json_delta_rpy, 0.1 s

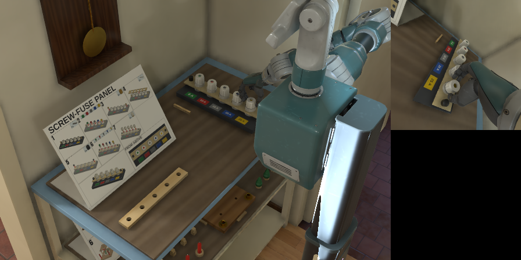R 414 -374 96, 0 0 -100, 100 -7 0, 41, tips 15 19 124, 24 74 125, 6 75 125, -10 41 65, -22 40 59. Base. Camera -354 931 1309, 46 -58 -67, -79 -62 0

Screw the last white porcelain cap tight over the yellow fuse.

{"arm": {"position": {"x": -0.3, "y": -0.7, "z": 4.5}, "middle": {"middle_x": 1.1, "middle_y": -0.4, "middle_z": -0.1}}}
